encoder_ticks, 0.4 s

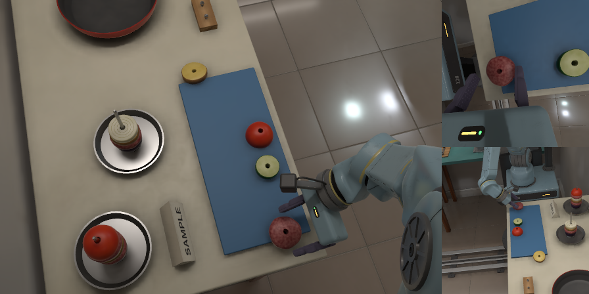R joints 18 29 -10 126 30 69 5, 420 -53 49, 0 64 -76, 100 -1 0, 67. Torso joints 474. Camera 301 118 778, 34 -12 -93, -27 -96 2
2255,2378,1934,3484,2385,2829,2105,67,474

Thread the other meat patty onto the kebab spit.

2253,2382,1935,3486,2392,2823,2104,67,474
